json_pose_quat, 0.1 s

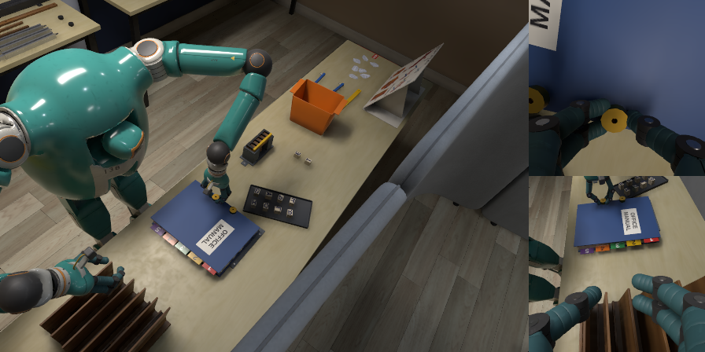R 399 -257 270, 1 68 -73, 100 -5 -4, 29, tips 0 -24 145, 12 23 146, -12 23 146. L 363 186 54, 1 0 -100, -98 -19 -1, 14, tips 0 16 145, 12 -14 146, -12 -16 146. Base. Camera 811 -409 1152, -26 56 -78, 80 58 15
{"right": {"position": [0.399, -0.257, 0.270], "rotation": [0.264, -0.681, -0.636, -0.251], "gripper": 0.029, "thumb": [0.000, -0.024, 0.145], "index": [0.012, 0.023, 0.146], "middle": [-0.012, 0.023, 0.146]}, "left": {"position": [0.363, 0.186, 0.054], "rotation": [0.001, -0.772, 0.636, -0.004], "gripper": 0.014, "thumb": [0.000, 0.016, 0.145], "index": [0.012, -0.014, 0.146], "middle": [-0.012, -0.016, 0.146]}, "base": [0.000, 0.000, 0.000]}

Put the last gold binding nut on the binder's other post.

{"right": {"rotation": [0.265, -0.681, -0.635, -0.250]}, "left": {"position": [0.364, 0.187, 0.054], "rotation": [0.004, -0.581, 0.814, -0.004], "gripper": 0.000, "thumb": [0.000, -0.004, 0.136], "index": [0.012, 0.000, 0.140], "middle": [-0.012, 0.000, 0.139]}}
